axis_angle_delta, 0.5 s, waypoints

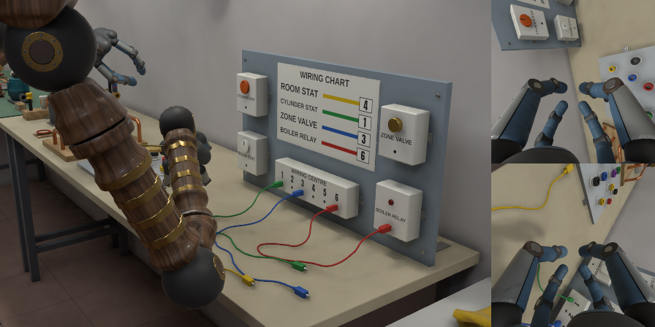R 553 217 134, 44 62 -65, 84 -3 54, 37, tips 0 -28 178, 28 0 179, 0 28 179, -29 0 179. L 564 552 349, 72 -23 -65, -65 -53 -54, 38, tips 0 29 179, 29 0 179, 0 -28 179, -29 0 179. Base. Camera -176 -1100 632, 54 78 -30, 82 -57 -1

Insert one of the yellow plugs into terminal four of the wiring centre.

right position: -8.4 13.0 -2.7; rotation: -0.01 0.01 1.00 34.6; gripper: 3.8; thumb: 0.0 0.0 0.0; index: 0.0 0.0 0.0; middle: 0.0 0.0 0.0; ring: 0.0 0.0 0.0
left position: 0.0 0.0 0.0; gripper: 3.8; thumb: 0.0 0.0 -0.1; index: 0.0 0.0 0.0; middle: 0.0 0.0 0.0; ring: 0.0 0.0 0.0
base: 0.0 0.0 0.0
